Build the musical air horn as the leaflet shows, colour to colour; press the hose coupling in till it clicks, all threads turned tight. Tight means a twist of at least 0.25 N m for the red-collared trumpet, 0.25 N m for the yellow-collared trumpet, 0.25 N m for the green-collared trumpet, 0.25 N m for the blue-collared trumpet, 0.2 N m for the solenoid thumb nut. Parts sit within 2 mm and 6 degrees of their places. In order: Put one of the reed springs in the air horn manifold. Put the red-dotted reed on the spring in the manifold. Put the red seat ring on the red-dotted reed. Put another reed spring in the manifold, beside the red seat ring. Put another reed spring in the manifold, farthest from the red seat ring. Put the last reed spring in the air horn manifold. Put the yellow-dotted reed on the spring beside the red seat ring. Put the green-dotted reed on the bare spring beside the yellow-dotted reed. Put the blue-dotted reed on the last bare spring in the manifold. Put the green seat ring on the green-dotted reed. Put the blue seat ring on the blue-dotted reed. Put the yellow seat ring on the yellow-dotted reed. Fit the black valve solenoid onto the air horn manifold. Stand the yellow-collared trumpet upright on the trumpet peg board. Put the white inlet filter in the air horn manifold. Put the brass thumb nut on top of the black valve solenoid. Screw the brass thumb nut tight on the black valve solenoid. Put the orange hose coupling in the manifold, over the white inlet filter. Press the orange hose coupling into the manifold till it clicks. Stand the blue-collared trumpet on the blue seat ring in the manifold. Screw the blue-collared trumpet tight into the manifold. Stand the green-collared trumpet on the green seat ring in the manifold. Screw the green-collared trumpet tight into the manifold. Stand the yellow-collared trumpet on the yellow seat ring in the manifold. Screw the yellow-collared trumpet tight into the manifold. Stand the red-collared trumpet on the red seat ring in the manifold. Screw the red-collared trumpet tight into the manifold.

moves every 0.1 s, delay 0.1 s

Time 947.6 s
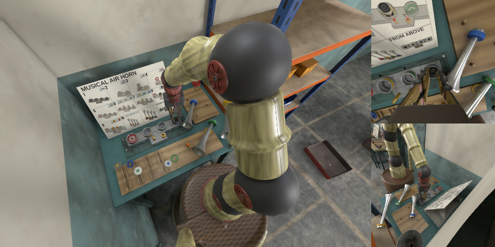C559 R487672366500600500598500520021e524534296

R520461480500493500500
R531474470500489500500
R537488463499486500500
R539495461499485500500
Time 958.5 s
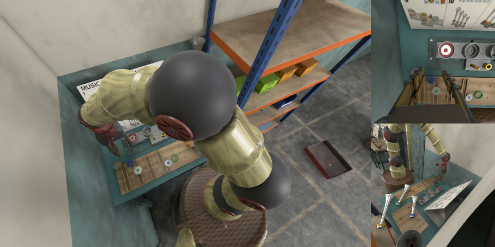C559 R427668316501600499587499550051e504536283

R472516471499504501500
R482524480499503501500
R492526490
R498521497
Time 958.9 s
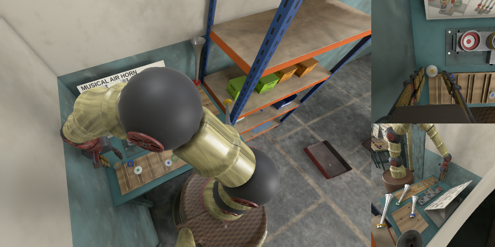C559 R417676306501600499589499545051e495540282

R501512500
hold
hold
hold
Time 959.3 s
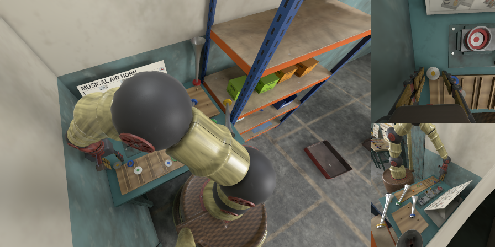C559 R416680306500600499589500545051e491542282

hold
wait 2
R501504500
R501509500
R501512499
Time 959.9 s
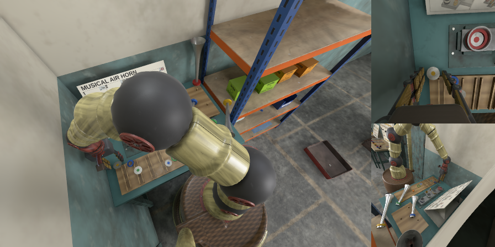C559 R416681306500600499589500545051e491542282

R501510499500500500500
R501506499
hold
hold
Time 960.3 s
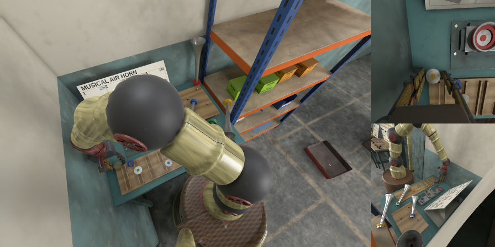C559 R416686305501600498589500545051e488545283

hold
hold
R501498500500500500488
hold
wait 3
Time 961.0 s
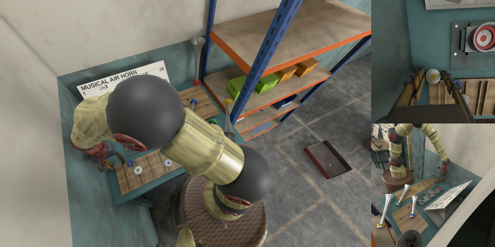C559 R416686306501600498589500545050e488545283

hold
hold
R501495499
R502492499
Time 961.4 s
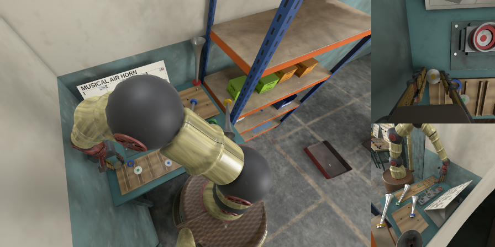C559 R416686306501600498589500545041e488545283

R502491499
R502492500
hold
hold
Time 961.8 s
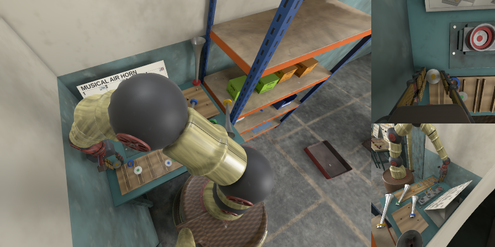C559 R416683306501600498589500545041e489543283

hold
R501498499
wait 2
R502489500
R503481502
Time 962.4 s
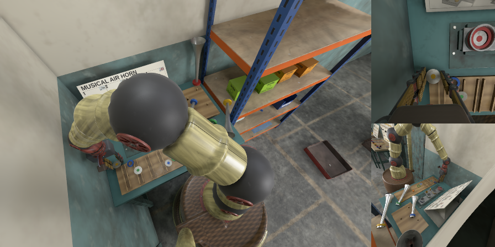C559 R416683305501600498589500545041e490543283

R508478509501500501500
R516482517502500501500
R523485528503500501500
R528488536503500501500
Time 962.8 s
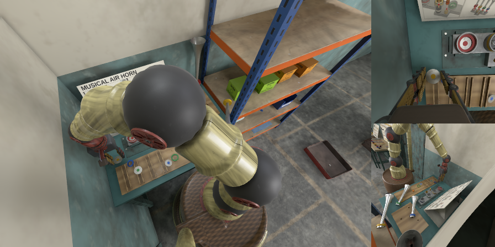C559 R420675311500600500589500545041e496540283

R532491539504500502500
R533492540504500502500
R534492540505500501500
R533492541505500501500
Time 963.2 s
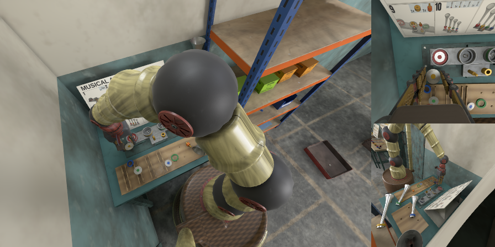C559 R433672327496600505589501545041e505536285

R532493539505500501500
R529494536504500501500
R523497527503500501500
R516499519503500501500
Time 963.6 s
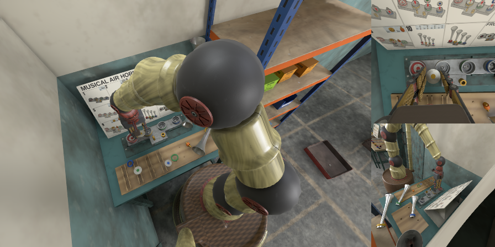C559 R444670341494599509589501545041e512535287

R511501512
R508502509
R505505505
R503508502501501500500
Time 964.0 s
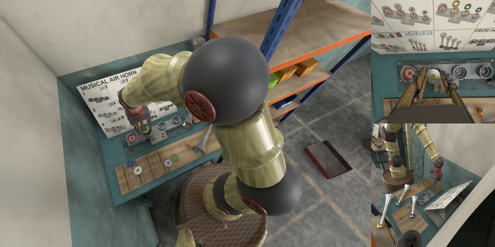C559 R449671348493599512589501545041e514535288

R502505500
R502501499501500500500
hold
hold
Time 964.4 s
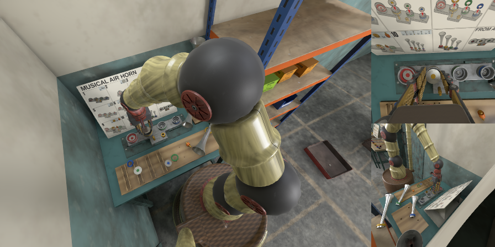C559 R449674348494599513590500545041e513535289

hold
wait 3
R501500500
R500502500
hold
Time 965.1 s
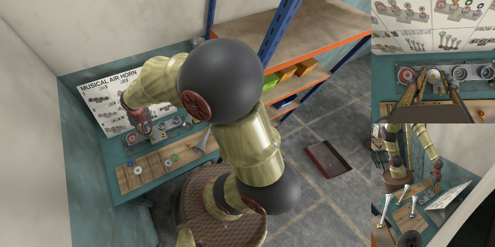C559 R449674348494599513589500545041e513535289

R501499499
hold
hold
hold
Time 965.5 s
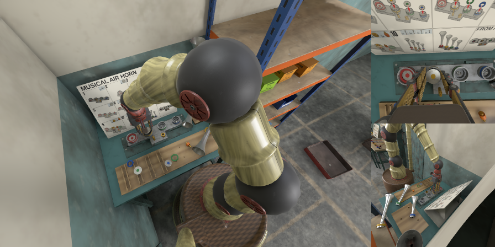C559 R449675348494599513589500545041e513536289

hold
hold
hold
R502498499
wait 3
R501499500500500500509
hold
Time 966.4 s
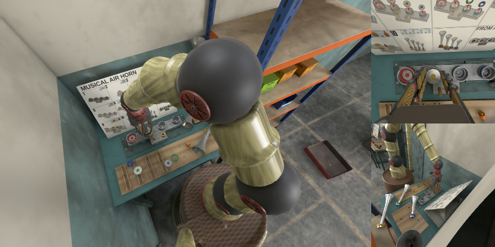C559 R449674348494599513589500545041e513536289

hold
hold
hold
hold
hold
